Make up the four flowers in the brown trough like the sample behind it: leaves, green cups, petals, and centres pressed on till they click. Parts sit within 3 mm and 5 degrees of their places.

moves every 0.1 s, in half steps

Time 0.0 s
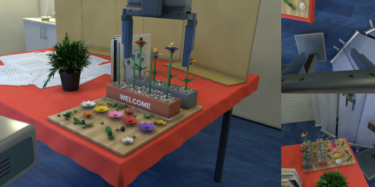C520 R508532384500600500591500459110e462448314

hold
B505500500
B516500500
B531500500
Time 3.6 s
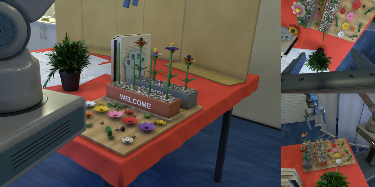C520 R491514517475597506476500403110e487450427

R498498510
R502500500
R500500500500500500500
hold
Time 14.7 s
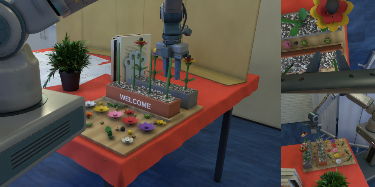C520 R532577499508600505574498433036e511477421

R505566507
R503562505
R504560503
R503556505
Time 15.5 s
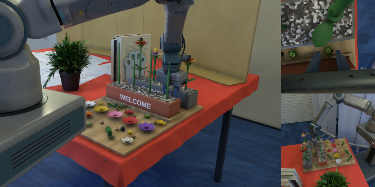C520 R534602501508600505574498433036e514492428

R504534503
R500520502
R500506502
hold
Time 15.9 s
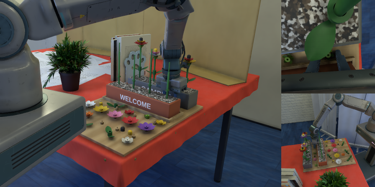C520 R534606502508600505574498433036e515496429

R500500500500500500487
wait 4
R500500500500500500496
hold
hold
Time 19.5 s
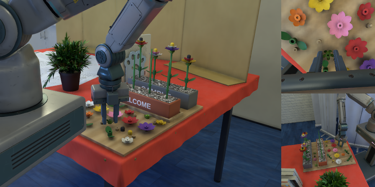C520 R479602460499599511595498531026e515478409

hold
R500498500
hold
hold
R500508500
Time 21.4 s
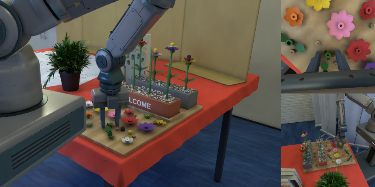C520 R479604460499599510595498530036e515479409

R509416522500518500500e477444466
R516402539500526502500
R522398554500532502500
R525402562500536500500
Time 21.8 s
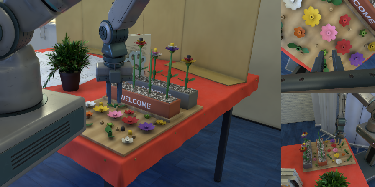C520 R482587466500599510599498515019e509466403

R530408569500540500500
R531412576500542502500
R533414578502542502500
R534418580502544500500
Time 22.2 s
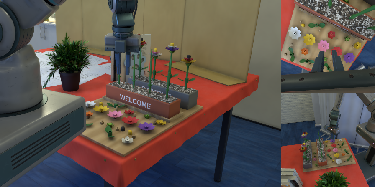C520 R489564483503600510598499481019e503459405

R537424587500546500500
R539438591500546500500
R542468595500544500500
R544500596502544498500
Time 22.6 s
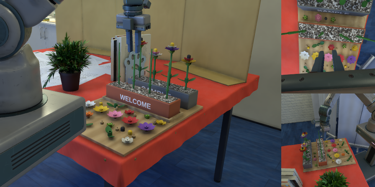C520 R498552502505600508586499449019e500459418

R540544585502542498500
R534580570502542498500
R527604551500540500500e514572569
R521612538500536500500e522584554
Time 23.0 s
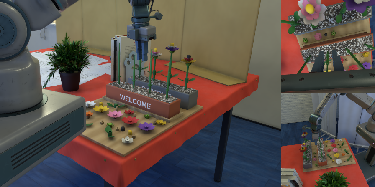C520 R505566518508600505565499424019e501472435

R516614525502532498500e519580545
R513608518502528498500
R508588511502522498500
R503566507500514500500
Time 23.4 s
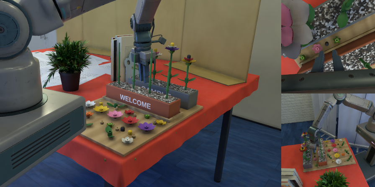C520 R508589522509599504548499412019e504487444

R502534502500506500500
hold
hold
hold
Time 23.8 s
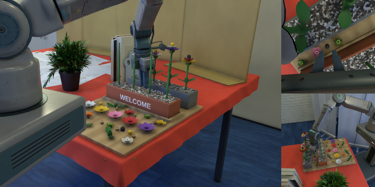C520 R508593523509599504545499411019e504490445

hold
R504532503500502500500
R507562507502504498500
R507568509502504498500
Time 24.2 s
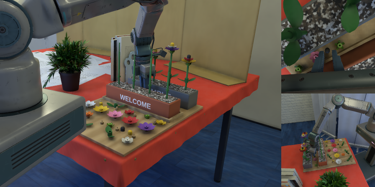C520 R509602524510599504544499410019e504494447

R503550507500504500500
R502528500
hold
hold
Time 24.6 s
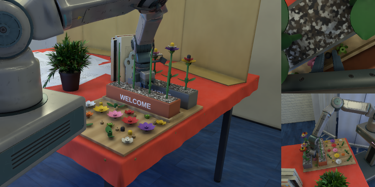C520 R510607524510599504542499409019e504499449

R500498500500500500492
hold
hold
hold
R496476497
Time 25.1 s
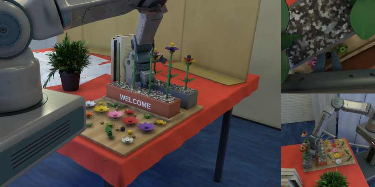C520 R510607524510599504542499409014e504499449

R495450495
R495428491
R496416487
R493404483500498500500e502440462
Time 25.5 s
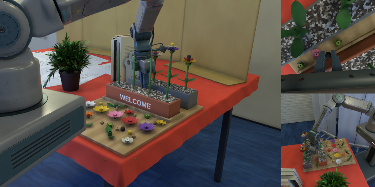C520 R509592522510599504542499409014e504489445

R491398478e507448455
R492394474
R493394469
R491398454
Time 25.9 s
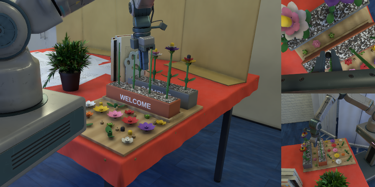C520 R507569517510599504543500410014e504476434

R491412438
R493444424500498502500
R495484412
R498526409
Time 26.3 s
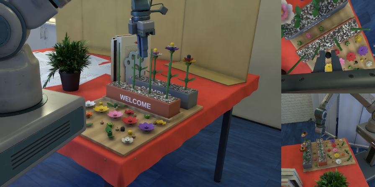C520 R505557501510599505544500410014e503463418

R500556409498500500500
R501576417
R502586423
R502592434500498500500
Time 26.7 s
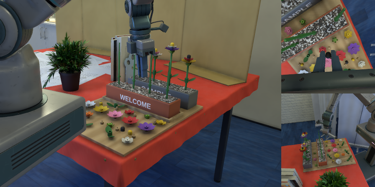C520 R505572483510599504544499410014e505463409

R502598446
R500606460
R500606472e539570512
R500588484e542578502
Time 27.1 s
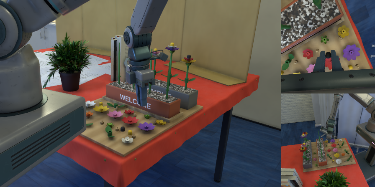C520 R505592474510599505545499411014e512474410

R502564490
R500532498500500500500
R498510502
R500500500
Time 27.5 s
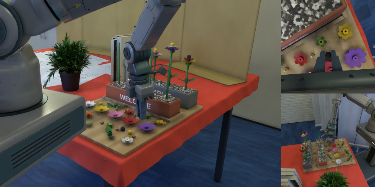C520 R505603472510599504545500411014e516482411

hold
hold
hold
R500508500
R500516500
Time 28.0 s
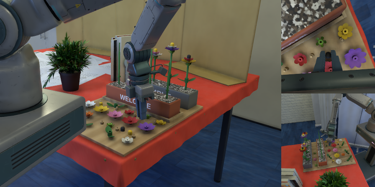C520 R505604472510599504545499411014e516482411

R500516502
R500512502
R500508500
hold
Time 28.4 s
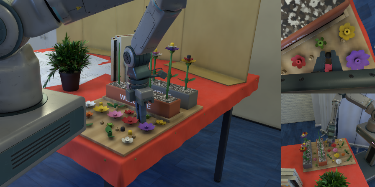C520 R505606473510599505545500411014e517485412

hold
R500500500500500500509
hold
hold
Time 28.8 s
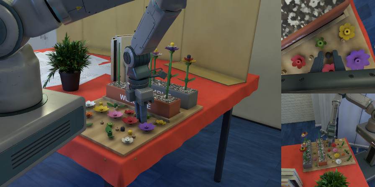C520 R505606473510599505545500411023e517485412

hold
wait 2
R500474500500498500500
R500446500500494500513
R500416500498490502500
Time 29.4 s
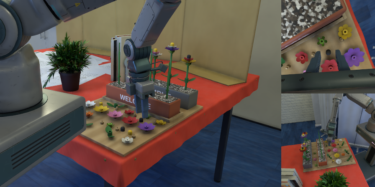C520 R505599472510599505547499412036e516480410

R500396502496486501500
R499386506496482501500
R499384508496478501500
R502384512493476503500
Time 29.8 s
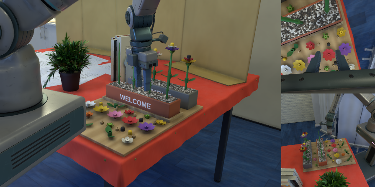C520 R505574474508600503560497420036e509466402

R501386518493476503500
R502390529494476501500
R504394537494474501500
R505408557494474501500
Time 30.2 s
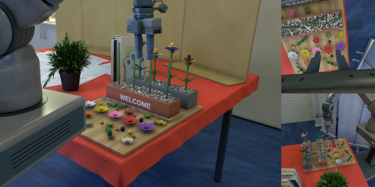C520 R506550480507600500574495433036e504458399

R508426578494476501500
R510460597494478499500
R512492607494478499500
R513524603494480499500
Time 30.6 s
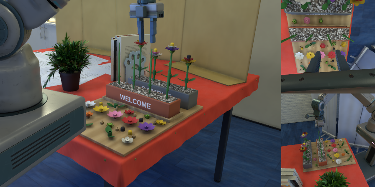C520 R508543501506600496584493447036e504463416

R513550589496482499500
R513580559498488498500
R515602533500492498500
R515614521
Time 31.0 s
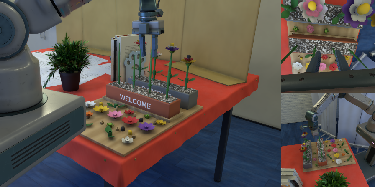C520 R511562513507600495588491454036e506477431

R514616514
R514616512
R512610512
R509590509
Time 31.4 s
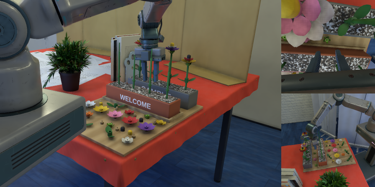C520 R514586516507600495588491454036e510491438

R507566507
R503534505
hold
R500500500
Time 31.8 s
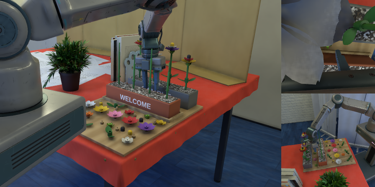C520 R515593516507600495588491454036e510497440

hold
hold
Re489480508
Re477462519
Re470456524
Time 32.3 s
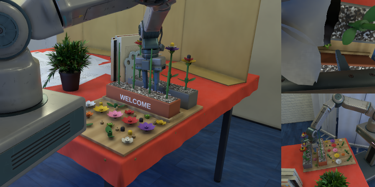C520 R515593516507600495588491454036e508493442

R500498500e468458523
Re468462525
R500498500e473470520
R502498500
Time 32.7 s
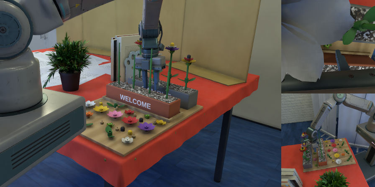C520 R515593516507600495588491454036e501485447

hold
hold
hold
R501532504e512532502
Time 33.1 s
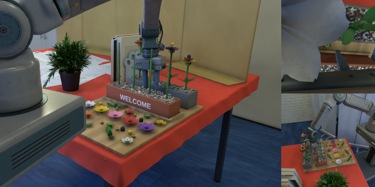C520 R515592516507600495588491454036e501485447

R505562507e524566504
R507568507e524570502
R505552505500498500500e518558501
R502528502e510534500
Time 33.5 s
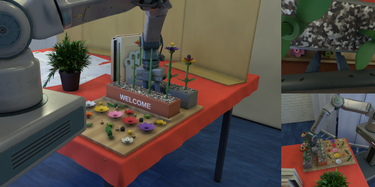C520 R516604518507600495589491454036e505498448

hold
hold
R500500500500500500487
hold
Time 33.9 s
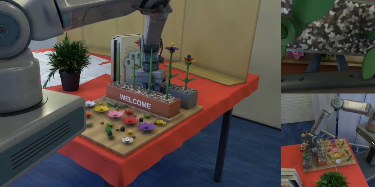C520 R516606518507600495589491455027e506500447

R500500500
hold
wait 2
R498472498500500500508
R495444493
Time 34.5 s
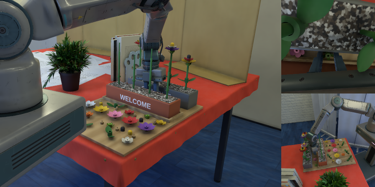C520 R516602518507600495589491455026e506498447

R491420491
R490408488
R488396488e504446462
R486388486e502444458
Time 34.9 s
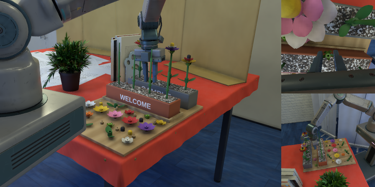C520 R514584516508600495589491455026e506486440

R486384486e492436462
R484386483500496500500
R474412474500488500500
R463448462498480500500
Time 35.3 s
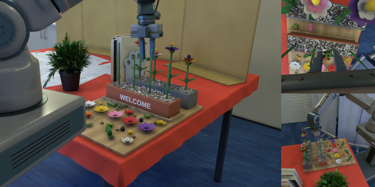C520 R509560510508600496591491460026e503472432

R449498450498470500500
R438538442500462500500
R433560435500456502500
R430566431500452502500
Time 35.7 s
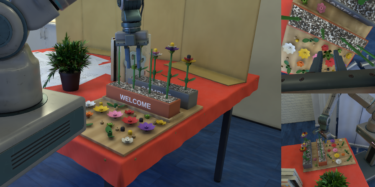C520 R495568497509600499599491489026e504467424

R427568432500450500500
R429570433500450500500
R431572433498450502500
R433574433498452502500
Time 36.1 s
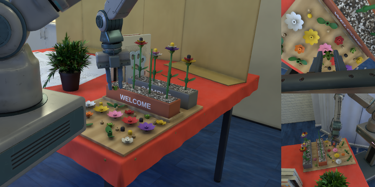C520 R480584483509600502596491527026e506469422

R435578437500454500500
R440580444500460500500
R456572459500470500500
R475558476500480500500
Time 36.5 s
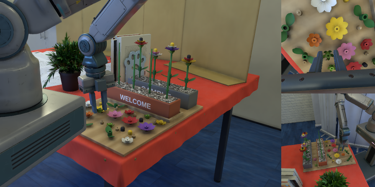C520 R469598473508600504586491550026e509478427

R489534490
R496512497500498500500
hold
hold
hold
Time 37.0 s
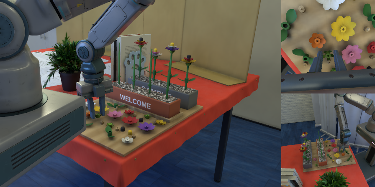C520 R467603472508600505584491554026e510482429

R502506500
R504514501
R502516500
R500512500
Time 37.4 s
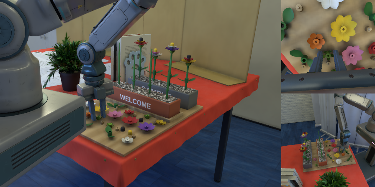C520 R468605472508600505584491553026e511484430

R500506500
hold
hold
R502502500500500500510
hold
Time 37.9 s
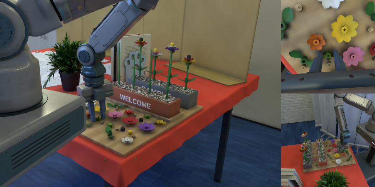C520 R468606472508600505584491553026e511485430

hold
hold
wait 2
R501476506500502500500e490472497
R505448517500504502522
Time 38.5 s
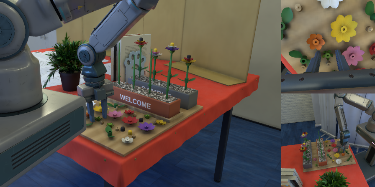C520 R468604472508600505584491553036e510483430

R511424534500512502500
R518410551502518502500
R521402562502522502500
R523402564502526502500
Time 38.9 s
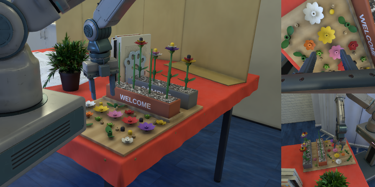C520 R472585482507600504590492542058e506470425

R523404564502528502500
R525406564502528502500
R524406566502530502500
R524406566502532500500
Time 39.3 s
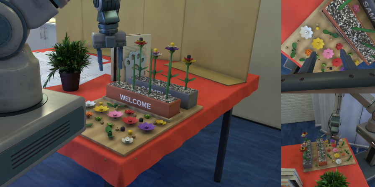C520 R477564496506600504597493522058e501463423

R524408568502532500500
R526410571502532502500
R531418578504532503500
R536434582504532501500
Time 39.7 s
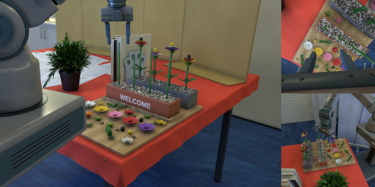C520 R482547510505600504600495500058e497460428

R538470581502530500500
R539510575502528500500
R538558558504528501500
R534594542504528499500
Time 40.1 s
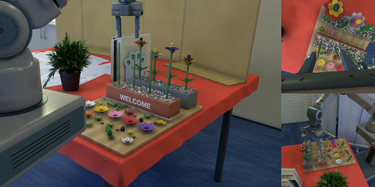C520 R491544526505600504597496478058e495468440

R526612526504528499500
R520618515504526499500
R517618507502524498500
R516612502502522500500
